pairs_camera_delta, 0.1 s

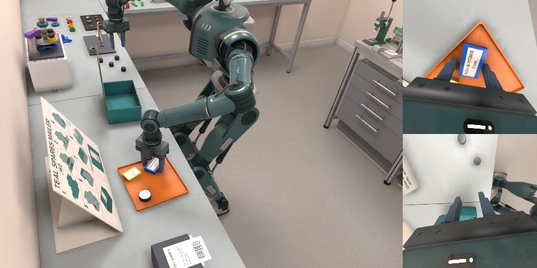R -398 -426 1605, -8 77 64, 83 -30 47, 40. L -178 117 1241, -6 76 64, 90 32 -29, 60. Base. Camera 915, 8 -76 -64

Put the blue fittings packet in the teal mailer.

R: position x=+0 y=+0 z=+0 | L: position x=+0 y=+0 z=+0 grip=-22
